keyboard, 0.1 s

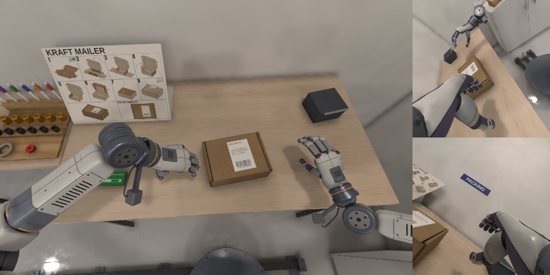R 302 593 260, -27 59 76, -19 -81 56, 63, tips 15 8 124, 21 86 125, 4 85 125, -13 86 121, -27 86 110. L -93 564 177, -10 99 0, -98 -10 -17, 80, tips 15 1 124, 21 -94 125, 4 -94 125, -12 -95 121, -27 -95 107. Base. Camera 728, -1 88 47, 100 2 0

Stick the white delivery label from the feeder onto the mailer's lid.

R> r1 x1 L> x1
